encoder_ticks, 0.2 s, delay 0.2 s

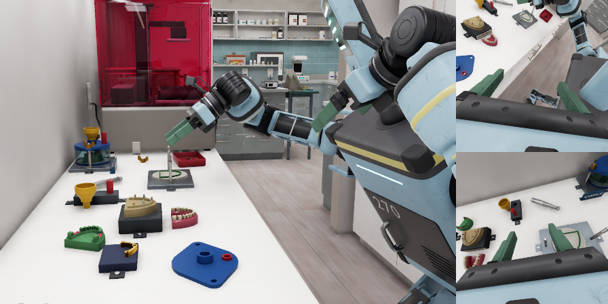R joints 132 61 -71 119 60 -85 -120, 593 -306 139, 79 -6 -61, -9 -100 -1, 65. L joints 125 46 -30 125 -60 85 28, 348 119 241, 15 -77 -62, -92 -34 19, 110. Torso joints 287. Base. Camera 750 818 334, -26 -94 -20, -96 27 0
3554,2740,1246,3396,2729,1080,677,65,3467,2573,1704,3472,1361,3019,2365,110,287,0,0,2048

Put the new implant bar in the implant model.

3561,2564,1222,3329,2675,1053,731,65,3474,2574,1703,3468,1364,3018,2365,110,285,0,0,2048
